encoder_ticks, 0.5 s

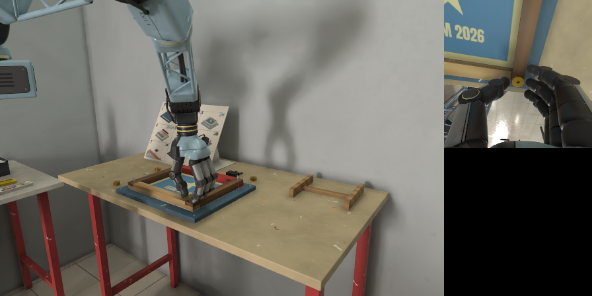R joints 63 82 56 124 75 -59 -55, 535 -119 71, 1 -3 -100, 47 -88 3, 31, tips 0 -28 176, 30 26 178, 0 26 178, -30 26 178. Torso joints 780. Camera 168 -948 433, 48 84 -25, 86 -50 -2
2770,2985,2684,3456,2899,1379,1422,31,0,-28,176,30,26,178,0,26,178,-30,26,178,780

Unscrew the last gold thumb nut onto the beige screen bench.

2797,3032,2729,3449,2902,1311,1895,31,0,-28,176,30,25,178,0,26,178,-30,25,178,775
